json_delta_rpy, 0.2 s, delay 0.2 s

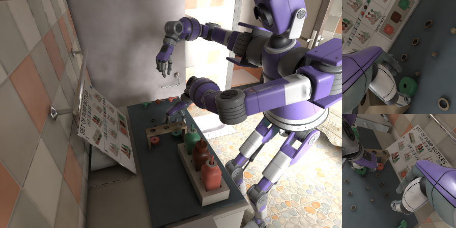R 394 -361 1065, 0 0 -100, 84 54 0, 10, tips 15 29 124, 15 65 125, 6 43 74, -10 40 65. L 441 -166 873, 9 30 -95, -95 30 0, 55, tips 16 -12 124, 23 -82 126, 6 -82 125, -10 -41 66. Base. Camera 744 548 1497, -30 -76 -57, -92 40 -5

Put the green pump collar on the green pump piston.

{"left": {"position": {"x": 0.8, "y": 3.8, "z": -7.7}, "grip": 0.58}}
